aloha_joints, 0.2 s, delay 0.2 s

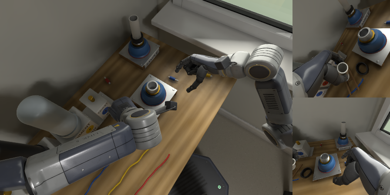R joints 64 24 -62 128 39 -87 42, 429 -129 152, 7 58 -81, 99 -13 0, 49, tips 15 3 124, 15 91 126, 7 43 75, -10 41 66, -21 39 60. L joints 28 100 -107 121 53 -85 97, 422 109 117, 1 19 -98, -100 -1 -1, 32, tips 15 -19 124, 24 -66 125, 7 -67 126, -10 -42 56, -22 -42 51. Torso joints 593. Base. Camera 226 90 654, 38 -13 -91, -49 -87 -9
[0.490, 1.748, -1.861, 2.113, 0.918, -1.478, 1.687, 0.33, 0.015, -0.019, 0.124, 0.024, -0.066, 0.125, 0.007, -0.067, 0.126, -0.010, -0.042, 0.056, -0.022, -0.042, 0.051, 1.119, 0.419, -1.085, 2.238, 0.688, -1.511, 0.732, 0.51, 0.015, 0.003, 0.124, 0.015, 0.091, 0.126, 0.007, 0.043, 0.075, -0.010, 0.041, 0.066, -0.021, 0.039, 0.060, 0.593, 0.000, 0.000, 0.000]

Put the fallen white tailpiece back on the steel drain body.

[0.793, 1.696, -1.772, 2.206, 0.865, -1.206, 1.660, 0.18, 0.016, -0.032, 0.122, 0.023, -0.060, 0.124, 0.006, -0.059, 0.123, -0.010, -0.042, 0.057, -0.022, -0.042, 0.051, 1.117, 0.423, -1.084, 2.238, 0.689, -1.512, 0.735, 0.51, 0.015, 0.003, 0.124, 0.015, 0.091, 0.125, 0.007, 0.044, 0.074, -0.010, 0.041, 0.066, -0.021, 0.039, 0.060, 0.593, 0.000, 0.000, 0.000]
